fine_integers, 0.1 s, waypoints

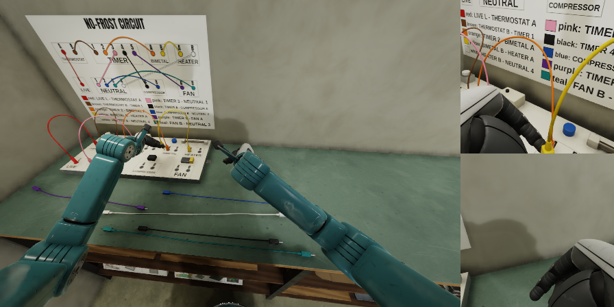R 551 48 144, 41 58 -71, 82 -57 1, 14, tips 15 26 124, 15 67 125, 6 43 74. L 622 348 125, 56 -42 -71, -59 -80 0, 1, tips 15 -37 124, 16 -59 126, 7 -45 63. Base. Camera 147 8 525, 74 7 -66, 10 -100 0
55146,4771,14400,-23212,-12125,-9661,1406,1545,2623,12444,1500,6745,12537,627,4313,7397,62241,34758,12544,25725,-8483,10514,53,1517,-3650,12433,1577,-5888,12594,655,-4519,6297,0,0,0

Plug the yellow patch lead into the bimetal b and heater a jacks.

55154,4702,14397,-23275,-12045,-9654,1487,1547,2571,12453,1459,6761,12477,607,4348,7364,63034,34357,11975,27642,-4611,11241,45,1616,-5053,11909,1783,-4495,12070,652,-4521,6288,-1,-12,0
